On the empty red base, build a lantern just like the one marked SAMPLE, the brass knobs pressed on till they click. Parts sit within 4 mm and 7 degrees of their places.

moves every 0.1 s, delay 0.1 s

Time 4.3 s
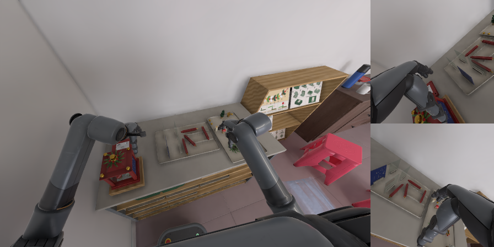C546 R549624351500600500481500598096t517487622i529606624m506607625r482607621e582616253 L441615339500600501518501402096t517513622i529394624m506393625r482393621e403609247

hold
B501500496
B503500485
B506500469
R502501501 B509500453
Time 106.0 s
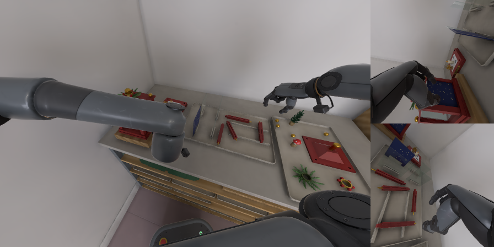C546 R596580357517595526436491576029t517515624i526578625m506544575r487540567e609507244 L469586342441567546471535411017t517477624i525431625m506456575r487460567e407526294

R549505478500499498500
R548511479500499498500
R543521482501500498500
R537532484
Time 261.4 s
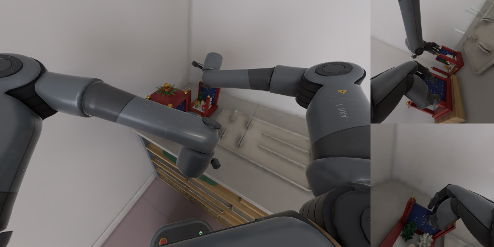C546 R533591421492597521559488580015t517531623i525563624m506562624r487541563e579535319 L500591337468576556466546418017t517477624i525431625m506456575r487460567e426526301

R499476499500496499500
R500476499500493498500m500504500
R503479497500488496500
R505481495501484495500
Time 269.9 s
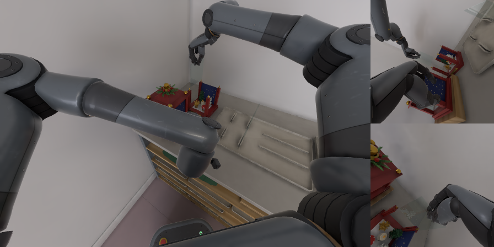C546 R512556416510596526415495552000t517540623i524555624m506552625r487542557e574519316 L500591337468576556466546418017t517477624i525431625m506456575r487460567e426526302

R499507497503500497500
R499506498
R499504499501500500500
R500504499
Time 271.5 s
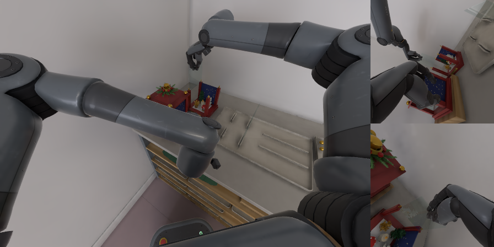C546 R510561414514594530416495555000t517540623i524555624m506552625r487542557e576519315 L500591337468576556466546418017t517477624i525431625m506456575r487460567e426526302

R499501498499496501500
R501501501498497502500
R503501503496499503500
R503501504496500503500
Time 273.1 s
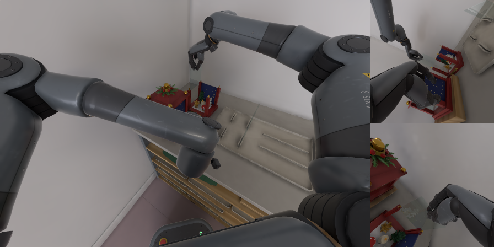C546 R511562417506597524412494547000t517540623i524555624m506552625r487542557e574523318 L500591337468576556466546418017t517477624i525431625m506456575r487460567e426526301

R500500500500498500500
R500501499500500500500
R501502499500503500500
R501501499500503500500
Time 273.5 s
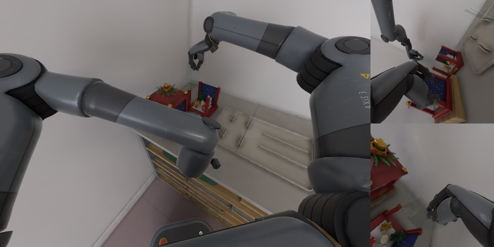C546 R511563417506597524411494546000t517540623i524555624m506552625r487542557e573524318 L500591337468576556466546418017t517477624i525431625m506456575r487460567e426526301

hold
hold
R500505500
R500512500500501500500e501500500
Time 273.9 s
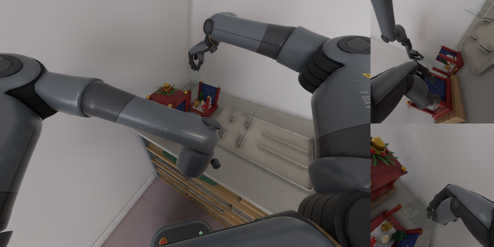C546 R511563417506597524412494548000t517540623i524555624m506552625r487542557e574523318 L500591337468576556466546418017t517477624i525431625m506456575r487460567e426526301

R500518500
R500520500
R501526499
R500529499
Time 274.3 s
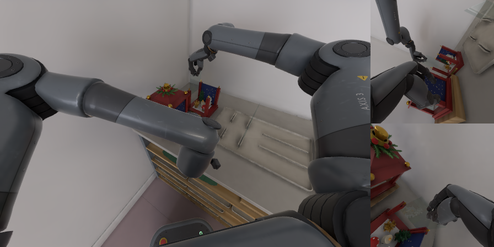C546 R511572417506597524413494548000t517540623i524555624m506552625r487542557e575525318 L500591337468576556466546418017t517477624i525431625m506456575r487460567e426526302

R500531500
R500531500e500508502
R500527499
R500521499
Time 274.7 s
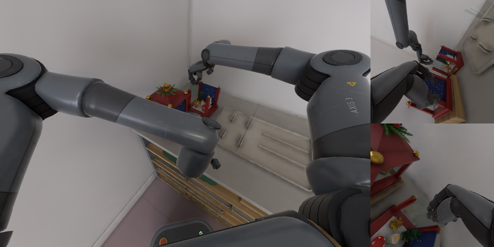C546 R511585417506597524413494548000t517540623i524555624m506552625r487542557e576529319 L500591337468576556466546418017t517477624i525431625m506456575r487460567e426526301

R500515500
R499510500
Rt504522491i499489496m500488493r500501499
R500501499
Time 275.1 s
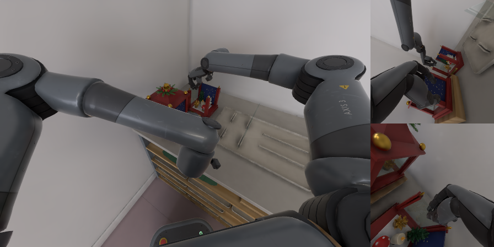C546 R511591417506597524413494548000t517540624i524555624m506552625r487542557e576532319 L500591337468576556466546418017t517477624i525431625m506456575r487460567e426526301

hold
hold
hold
R500501500t501511496i500495498m500494497
R500502500t500501500i500499500m500499500
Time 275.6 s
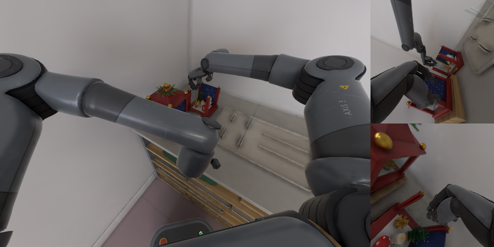C546 R511591416506597524413494548000t517540624i524555625m506552625r486543556e576532319 L500591337468576556466546418017t517477624i525431625m506456575r487460567e426526301

Rt500499500i500501500m500501500
Rt500499500i500502500m500502500
Rt500498500i500502500m500502500
Rt500498500i500503500m500503500
Rt500493500i501507500m500508500r500499504
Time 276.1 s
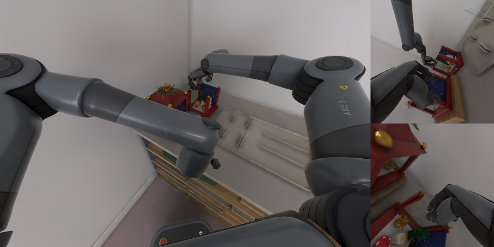C546 R512592417506597524413494548002t517538624i524557625m506555625r486543556e576533319 L500591337468576556466546418017t517477624i525431625m506456575r487460567e426526302

R500500500t500494500i500505500r500497506
Ri500503500r500498507
Rt500499500r500499506
R500498500r500500505
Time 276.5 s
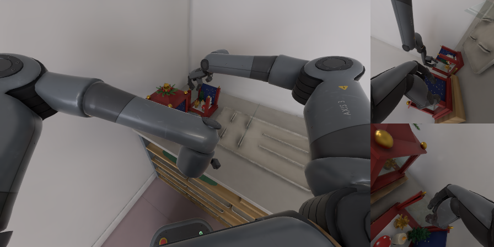C546 R511592417506597524413494548014t517531624i525562625m506562625r487540562e576533319 L500591337468576556466546418017t517477624i525431625m506456575r487460567e426526302

R500490500
R500480500t500499500i500501500
R502472498t500496500i500504500m500504500
R507469496498500500500
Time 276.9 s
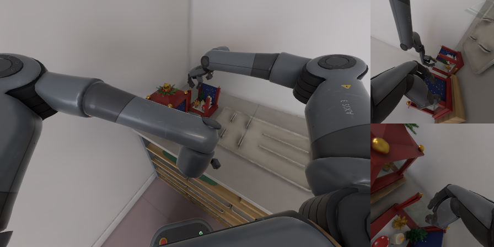C546 R511588417506597524413494548015t517532624i525562625m506563625r487540566e576531319 L500591337468576556466546418017t517477624i525431625m506456575r487460567e426526301

R522475488497500502500e518488488
R537487478497500503500e534489479
R547497472497500502500
R549501471496500502500
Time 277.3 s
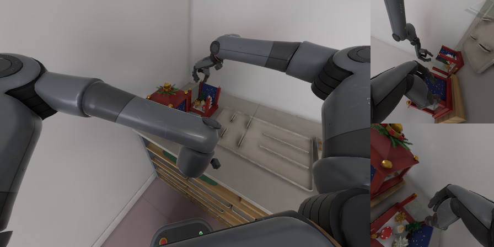C546 R521578411504598521413493549022t517528624i525566625m506566625r487540566e584526314 L500591337468576556466546418017t517477624i525431625m506456575r487460567e426526301

R548504471496500502500
R547505471496500502500
R548504471496500502500
R549503470496499502500
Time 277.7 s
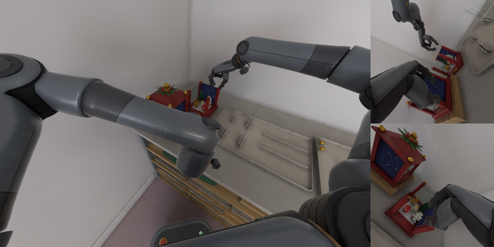C546 R541579399501599517413493549022t517528624i525566625m506566625r487540566e600526301 L500591337468576556466546418017t517477624i525431625m506456575r487460567e426526301

R548504470496499502500
R548504471496500502500
R548504472496500502500
R548504471496500502500
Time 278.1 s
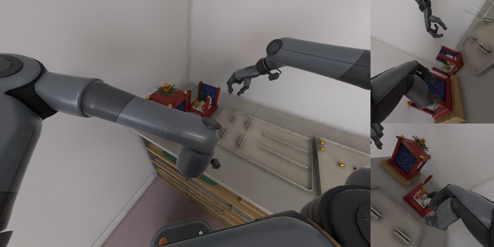C546 R562580386498599512413492549022t517528624i525566625m506567625r487540566e610526286 L500591337468576556466546418017t517477624i525431625m506456575r487460567e426526302

R547508472496500502500
R543512474496500502500
R529518483497500502500
R514521492498500502500
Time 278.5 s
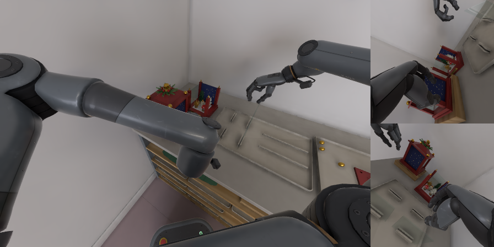C546 R582584374495600507413492550022t517528624i525566625m506567625r487540566e615526275 L500591337468576556466546418017t517477624i525431625m506456575r487460567e426526302

R505515498498500501500
hold
hold
hold
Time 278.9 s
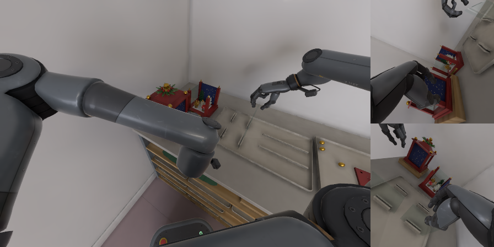C546 R586590372493600504414491550022t517528624i525566625m506566625r487540566e616526274 L500591337468576556466546418017t517477624i525431625m506456575r487460567e426526301

hold
hold
R500508501500499499500
R500516501t500504500i500496500m500496500
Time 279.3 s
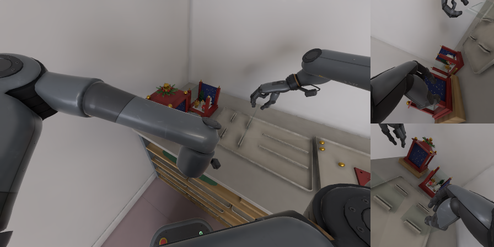C546 R586590372493600504414492550022t517528624i525566625m506566625r487540566e616527274 L500591337468576556466546418017t517477624i525431625m506456575r487460567e426526301

R500517501t500506499i500497500m500497499
R501513500t501513497i500494499m500494498r500500498
R500507500t500501500i500498500m500498500r500500501
R499502500501500499500m500499500r500500501
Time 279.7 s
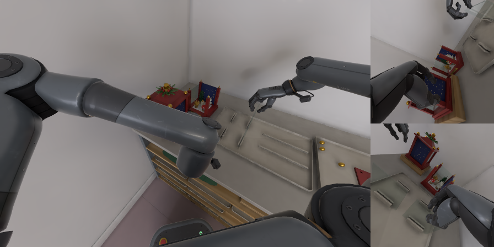C546 R586597372494600504413492549010t517536623i525562624m506562624r487540566e615528276 L500591337468576556466546418017t517477624i525431625m506456575r487460567e426526301

Rr500500501
R500499500500500500500t500501500i500497500m500497500
Rt500505500i499494500m500495500
Rt500506500
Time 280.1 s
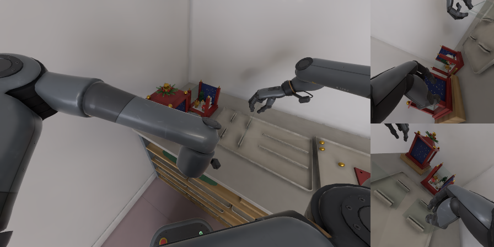C546 R586597373494600505413493549011t517533624i525561625m506561625r487540567e615528276 L500591337468576556466546418017t517477624i526431625m506456575r487460567e426526302

Rt500505500i499494500m500495500
Rt500505500i499494500m500495500
Rt500505500m500495500
Rt500504498i500496498m500499499
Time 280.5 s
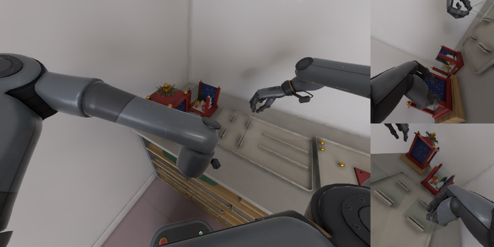C546 R586597373494600505413493549000t517538624i524555626m506554625r487540567e615528276 L500591337468576556466546418017t517477624i525431625m506456575r487460567e426526302

Rt502513495i499493496m500497497r500500498
Rt503520491i499489495m500493495r500500497
Rt503522491i499488495m500492496
Ri499487495r500500497
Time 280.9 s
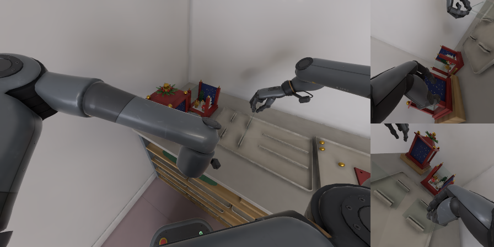C546 R586597372494600505413493549000t517540623i524555625m506554623r487541564e615528276 L500591337468576556466546418017t517477624i525431625m506456575r487460567e426526301

Rr500500497
hold
Rr500500497
hold
R500498499
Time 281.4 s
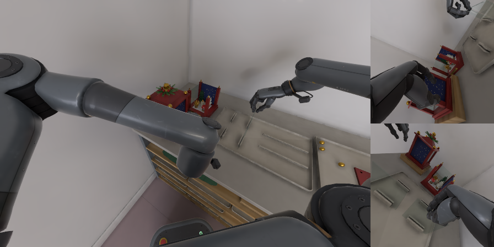C546 R586597373494600505413493549000t517540623i524554625m506553624r487541561e615528276 L500591337468576556466546418017t517477624i525431625m506456575r487460567e426526301

R500490499r500501497
R500480500
R498473501
R495468503
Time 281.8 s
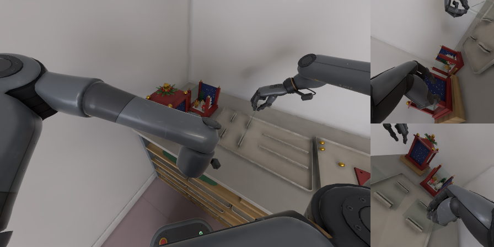C546 R586593372494600505413493549000t517540623i524554625m506553624r487541558e615527275 L500591337468576556466546418017t517477624i525431625m506456575r487460567e426526301

R484465508r500501499
R473465515e494495512
R465469519e491494519
R461470521500501500500
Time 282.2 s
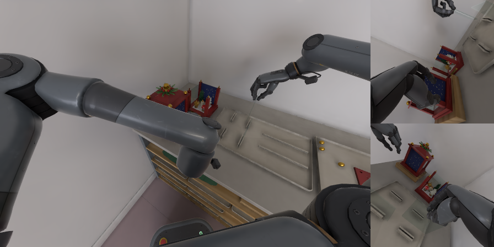C546 R579578376494600505413492549000t517540623i524554625m506553624r486542556e614525277 L500591337468576556466546418017t517477624i525431625m506456575r487460567e426526302

R460473521
R461473521
R462473521
R461472522
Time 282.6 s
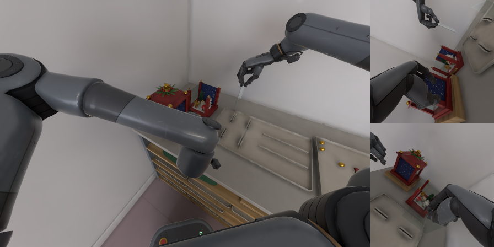C546 R562566385494600504414493550000t517540623i524554625m506553624r486542556e609524288 L500591337468576556466546418017t517477624i525431625m506456575r487460567e426526302

R460473521500501500500
R460473521
R462480521e472492526
R465491519501501500500e475494521
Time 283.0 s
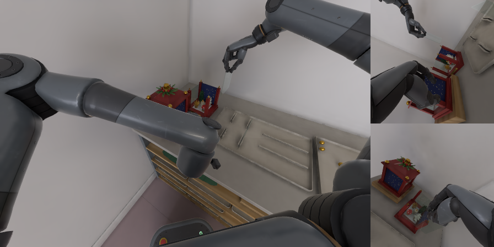C546 R545554395494600504414493551000t517540623i524554625m506553624r486542556e599522300 L500591337468576556466546418017t517477624i525431625m506456575r487460567e426526302

R478505512e486499512
R492515504
R500512500
hold
